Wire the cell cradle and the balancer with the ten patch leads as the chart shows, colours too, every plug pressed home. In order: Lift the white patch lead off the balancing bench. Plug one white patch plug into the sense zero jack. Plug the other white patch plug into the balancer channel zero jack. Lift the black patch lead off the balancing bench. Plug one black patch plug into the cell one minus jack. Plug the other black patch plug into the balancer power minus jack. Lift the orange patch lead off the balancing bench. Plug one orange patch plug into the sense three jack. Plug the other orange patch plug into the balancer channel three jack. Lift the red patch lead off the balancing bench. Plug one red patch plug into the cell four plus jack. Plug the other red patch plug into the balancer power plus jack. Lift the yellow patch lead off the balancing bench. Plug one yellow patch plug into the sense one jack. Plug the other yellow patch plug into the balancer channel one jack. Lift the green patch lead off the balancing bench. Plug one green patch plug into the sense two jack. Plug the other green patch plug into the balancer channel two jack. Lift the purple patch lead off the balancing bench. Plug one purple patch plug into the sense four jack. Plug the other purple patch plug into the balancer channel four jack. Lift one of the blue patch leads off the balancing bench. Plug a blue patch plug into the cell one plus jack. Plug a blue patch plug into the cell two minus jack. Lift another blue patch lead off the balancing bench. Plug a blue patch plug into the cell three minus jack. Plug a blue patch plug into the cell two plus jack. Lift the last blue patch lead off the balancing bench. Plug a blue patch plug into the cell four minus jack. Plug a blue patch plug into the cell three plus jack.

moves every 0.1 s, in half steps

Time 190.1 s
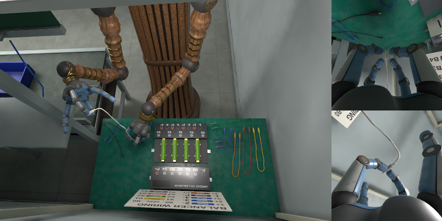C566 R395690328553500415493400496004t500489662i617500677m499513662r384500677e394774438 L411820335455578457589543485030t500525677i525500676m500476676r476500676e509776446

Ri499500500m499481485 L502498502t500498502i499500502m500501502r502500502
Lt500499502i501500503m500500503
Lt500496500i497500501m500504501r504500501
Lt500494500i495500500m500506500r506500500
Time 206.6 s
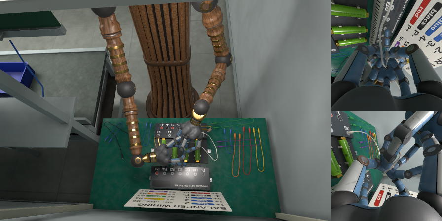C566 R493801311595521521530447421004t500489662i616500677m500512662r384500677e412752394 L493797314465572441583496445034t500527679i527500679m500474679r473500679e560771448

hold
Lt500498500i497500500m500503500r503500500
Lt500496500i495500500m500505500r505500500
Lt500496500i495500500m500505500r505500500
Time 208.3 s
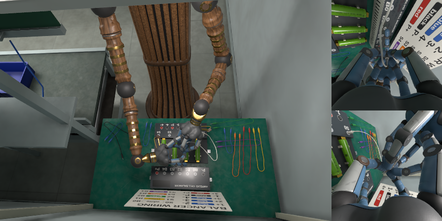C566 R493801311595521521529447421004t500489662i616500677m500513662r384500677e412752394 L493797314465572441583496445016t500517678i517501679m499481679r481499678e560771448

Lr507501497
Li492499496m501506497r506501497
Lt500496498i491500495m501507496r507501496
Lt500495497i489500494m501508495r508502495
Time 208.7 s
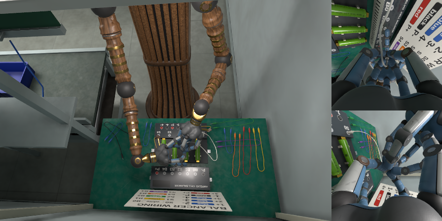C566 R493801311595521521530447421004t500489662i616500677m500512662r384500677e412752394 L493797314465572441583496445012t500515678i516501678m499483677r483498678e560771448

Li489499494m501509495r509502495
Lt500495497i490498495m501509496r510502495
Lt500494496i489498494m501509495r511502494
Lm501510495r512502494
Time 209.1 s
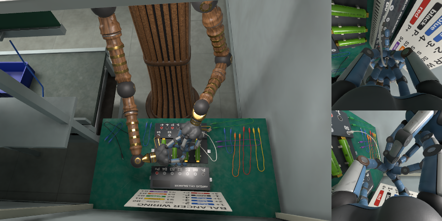C566 R493801311595521521530447421004t500489662i616500677m500513662r384500677e412752394 L493797314465572441583495445009t500514677i513503677m499485676r484498677e560771448

Lt500493496i488497493m501511494r513502493
Rt500506496m501490493 Lt500492495i487497492m501512493r514502492
Rt500500501m500499500 Lt500491495i486497491m501513492r514502491
Rt500499500m500501500 Li485497491m501514492r515502491
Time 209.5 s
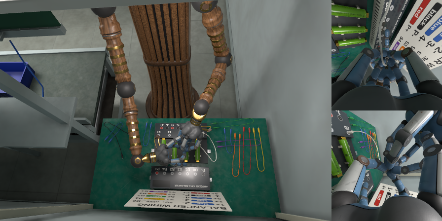C566 R493801311595521521530447421005t500489662i616500677m500513663r384500677e412752394 L493797314465572441583495445008t500513677i513503676m499486676r485498677e560771448

Rt500498500m500501500 Lt500490494i484497490r516502490
Rt500497499m500502499 Lt500489494i483497490m501515491r516502490
Rt500497500m500502500 Lt500489493i483497489r517501489
Rt500492501i513500494m501507500r488500494 Lt500488493i482497489m500516490r518501489
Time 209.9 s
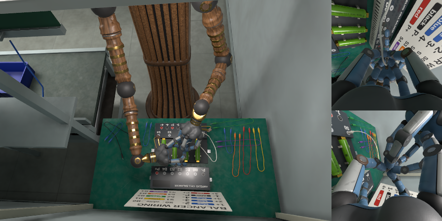C566 R493801311595521521529447421009t500486661i616500677m499515662r384500677e412752394 L493797313465572441584495445007t500513676i512502676m499486675r486499676e560771448

Rt500492501i520500489m501508500r481500489
Rt500492502i523500486m501508501r480500488
Rt500499501i521500485m501506502r484500489
R492494500t500501500i519500486r488500491
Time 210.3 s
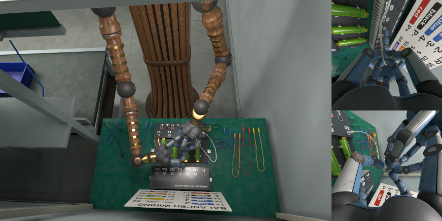C566 R493802311595521521529447421025t500478663i629499671m500522661r363500665e412752394 L493796314465572440584496445006t500513676i512502676m499487675r486498676e560771448

R480490499i520501483m500502502r492500493
R470486496i517503485m500498501r495500496 Li482498488m499517490r518502489
R466486496t500501500i514503487m499497500
R462478494i509502491r499500499
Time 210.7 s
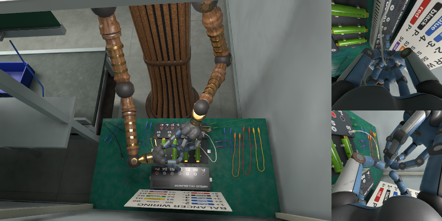C566 R487800310595521521529447421024t500479663i648500656m500522664r354500658e410752394 L492797313465572441583496445006t500512676i512502676m499487675r486499676e560771447

R452464493i500500499m500498499
R450468499498498502500i496499504r500500499
R463494514492494506500i496499504m500499500
R467518526489488513500r497500497
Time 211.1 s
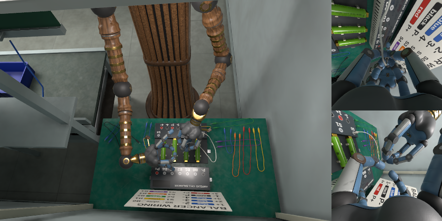C566 R478795309594524522532445423021t500480663i648500656m500521663r359500662e406754396 L492797313465572441583496445006t500513676i512502676m499487675r486499676e560771448

R462530534483484517500i498500502r497500497
R450534537481480519500r497500497
R444534537479480521500r497500497
R440534531479480523500r494500494
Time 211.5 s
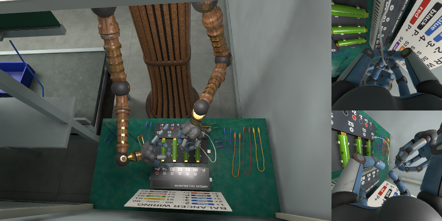C566 R467803317586541529550441436021t500480663i646500657m500520663r361500664e402757400 L493797313465572441583496445006t500513676i512502676m499487675r486499676e560771448

R437536529479480523500
R435532523479478523500
R433532522479478523500
R431530518479480523500
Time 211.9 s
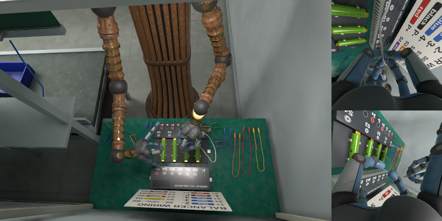C566 R452812322573560533568443455021t500480663i646500657m500520663r360500663e397759404 L492797313465572440583495445006t500513676i512502676m499487675r486499676e560771448

R429528514481480523500
R426524508481480523500
R424524504479480523500
R422522502479480523500
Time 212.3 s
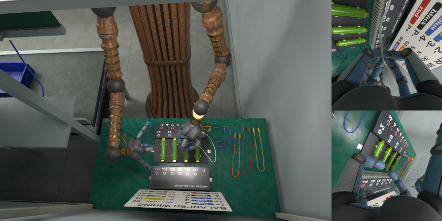C566 R435819324556577532583450475021t500480663i646500657m500520663r360500663e393761407 L492797313465572440583495445006t500513676i512502676m499487675r486499676e560771448

R422518498479480523500
R421514492479480523500
R419510488479480523500
R419508486479480523500
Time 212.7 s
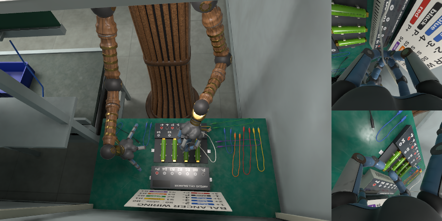C566 R417823322538589526593462495021t500480663i646500657m500520663r360500663e388761409 L492797313465572440583495445006t500513676i512502676m499487675r486499676e560771448

R421504482477480525500
R421500480477482525500 Lt500488492i482499488m498517489
R421496478479482523500
R421498474479480523500
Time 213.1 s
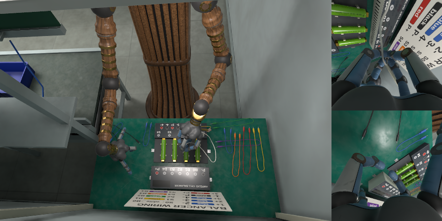C566 R398824317518597514597480514021t500480663i646500657m500520663r360500663e384762412 L492797313465572440583495445006t500513676i511503676m499487675r486499676e560771448

R422500470479480523500
R432522472481484521500
R449556479483488517500
R467582488489492511500
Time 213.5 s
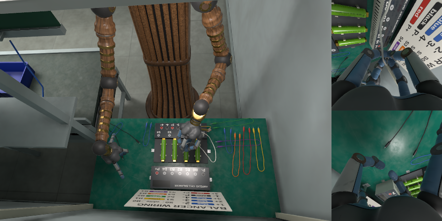C566 R382830311503600502596497528021t500480663i646500657m500520663r360500663e381763414 L492797313465572440583495445006t500513676i511503676m499487675r486499676e560771448

R488594495494496506500
R498588498
R500570502
R502542504
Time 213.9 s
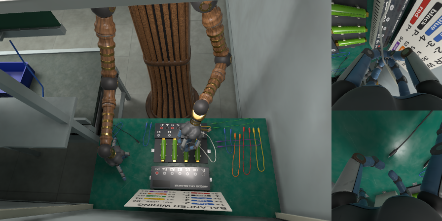C566 R380849310500600501595500530021t500480663i646500657m500520663r360500663e382762413 L492797313465572440583495445006t500513676i511503676m499487675r486499676e560771448

R502516504
hold
hold
hold
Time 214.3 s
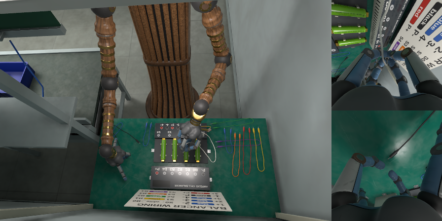C566 R381851310500600500595500530021t500480663i646500657m500520663r360500663e382762413 L492797313465572440583495445006t500513676i511503676m499487675r486499676e560771448

hold
hold
R502498502 L502498502
hold
L502498504
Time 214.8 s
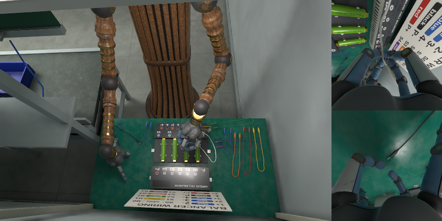C566 R381851310500600500595500530021t500480663i646500657m500520663r360500663e383763413 L493797313465572441583495445006t500513676i511503676m499487675r486499676e560771447

hold
hold
R500500502
Lm498516490r518501489e474510503
R500498502 Le452516511
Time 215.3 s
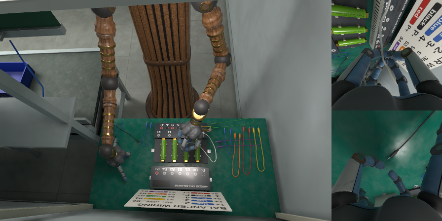C566 R381852310500600500595500530021t500480663i646500657m500520663r360500663e383763413 L493797313465572440583496445006t500513676i511503676m499487675r486499676e559771448

Le445516511
Le444516509
Le446514507
Le450512507
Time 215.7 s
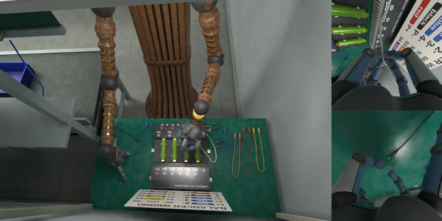C566 R381851310500600500595500530021t500480663i646500657m500520663r360500663e383763413 L493797313465572440583496445006t500513676i511503676m499487675r486499676e549774451

Le452510505
Le456508502
Le460506502
Le462506500
